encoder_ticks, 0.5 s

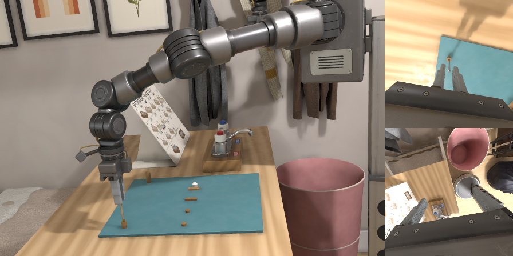R joints 150 57 -131 128 -82 31 -132, 380 -399 410, -1 0 -100, -97 -24 0, 110. L joints 86 43 -125 45 -60 23 -67, 577 573 100, 0 0 -100, 24 -97 0, 18. Torso joints 925. Base. Camera -57 1492 575, 38 -89 -26, -92 -37 -10
3760,2692,552,3506,1117,2401,551,110,3031,2539,628,2561,1366,2311,1283,18,925,0,0,2048

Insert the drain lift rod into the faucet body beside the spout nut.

3760,2692,552,3506,1117,2401,551,110,3002,2527,628,2533,1388,2320,1282,18,925,0,0,2048
